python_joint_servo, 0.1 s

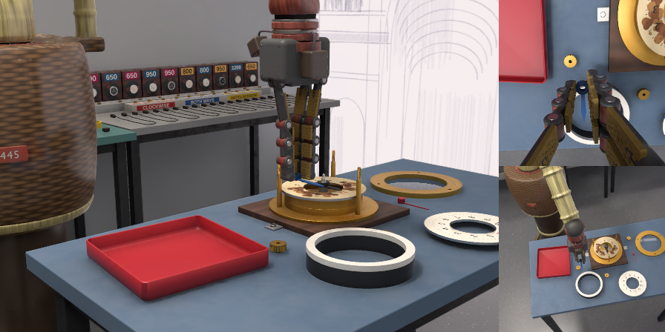R joints -33 39 28 74 1 38 17, 585 357 128, -1 1 -100, -26 97 1, 14. Torso joints 402. Camera 1341 -67 334, -88 41 -23, 43 90 -1
arm.servo_j([-0.568, 0.680, 0.488, 1.299, 0.014, 0.672, 0.293])
arm.gripper.move(0.014)
torso.move(0.402)

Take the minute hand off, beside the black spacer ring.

arm.servo_j([-0.495, 0.739, 0.481, 1.248, 0.003, 0.665, 0.229])
arm.gripper.move(0.000)
